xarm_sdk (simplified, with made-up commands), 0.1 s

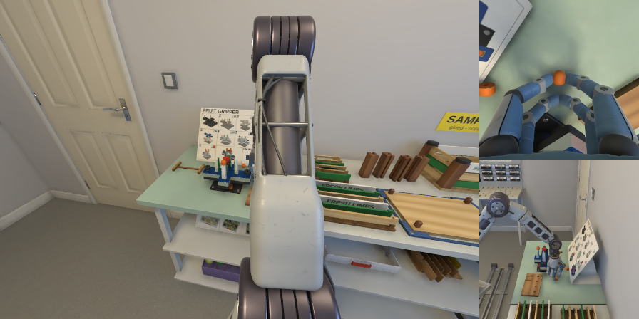R 631 -464 20, 0 0 -100, -95 31 0, 16, tips 19 -16 147, 18 17 147, -18 6 143, -18 -6 143. Base. Head -52 31. Camera 295 119 511, 52 -68 -51, -79 -61 0
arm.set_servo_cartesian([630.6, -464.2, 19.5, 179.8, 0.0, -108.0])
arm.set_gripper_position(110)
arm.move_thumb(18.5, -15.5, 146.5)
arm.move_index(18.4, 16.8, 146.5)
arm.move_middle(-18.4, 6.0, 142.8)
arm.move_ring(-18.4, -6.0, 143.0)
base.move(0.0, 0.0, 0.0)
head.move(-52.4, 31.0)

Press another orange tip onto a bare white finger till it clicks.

arm.set_servo_cartesian([630.6, -464.3, 19.6, 179.8, 0.0, -108.0])
arm.set_gripper_position(9)
arm.move_thumb(18.5, -3.2, 141.7)
arm.move_index(18.4, -1.2, 139.0)
arm.move_middle(-18.4, -1.3, 139.4)
arm.move_ring(-18.4, 1.3, 139.6)
